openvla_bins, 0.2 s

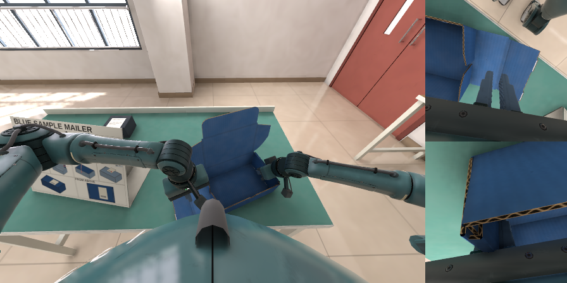R 209 129 627, -19 29 94, -92 28 -28, 9. L -62 172 459, 8 66 74, -92 33 -20, 12. Base. Head 0 46. Camera 565, 0 -70 -72

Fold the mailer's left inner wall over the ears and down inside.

128 128 128 128 128 128 10 90 137 124 133 136 120 29 128 128 128 128 128
